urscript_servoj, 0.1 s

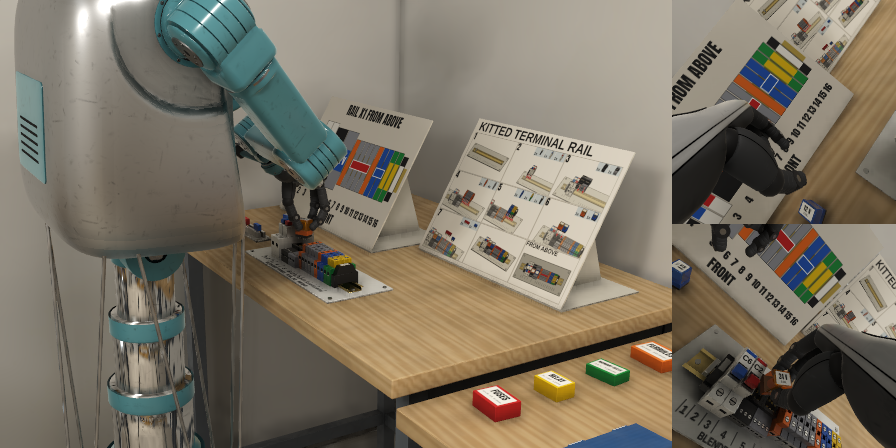R joints 46 -13 -87 77 5 -92 87, 375 139 902, 0 -2 -100, 100 -3 0, 12, tips 10 34 123, 23 61 126, 3 60 125. L joints 16 43 -18 107 41 -65 8, 468 296 947, 0 0 -100, -95 30 1, 22, tips 15 -21 125, 16 -72 125, 6 -44 74. Torso joints 420. Base. Camera -446 -1428 1402, 48 84 -27, 87 -50 0
servoj([0.8037, -0.2183, -1.5118, 1.3434, 0.0882, -1.5990, 1.5218]) # right
rq_move(223) # right
set_thumb([0.010, 0.034, 0.123]) # right
set_index([0.023, 0.061, 0.126]) # right
set_middle([0.003, 0.060, 0.125]) # right
servoj([0.2734, 0.7535, -0.3164, 1.8651, 0.7156, -1.1424, 0.1392]) # left
rq_move(197) # left
set_thumb([0.015, -0.021, 0.125]) # left
set_index([0.016, -0.072, 0.125]) # left
set_middle([0.006, -0.044, 0.074]) # left
set_torso([0.420])
set_base([0.000, 0.000, 0.0000])

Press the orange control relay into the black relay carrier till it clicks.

servoj([0.8862, -0.1859, -1.5011, 1.3683, 0.1677, -1.6277, 1.5533]) # right
rq_move(254) # right
set_thumb([0.012, 0.043, 0.120]) # right
set_index([0.021, 0.051, 0.123]) # right
set_middle([0.004, 0.057, 0.124]) # right
servoj([0.2757, 0.7539, -0.3162, 1.8662, 0.7166, -1.1452, 0.1398]) # left
set_index([0.016, -0.073, 0.125]) # left
set_middle([0.007, -0.043, 0.075]) # left
set_torso([0.419])
set_base([0.000, 0.000, -0.0001])
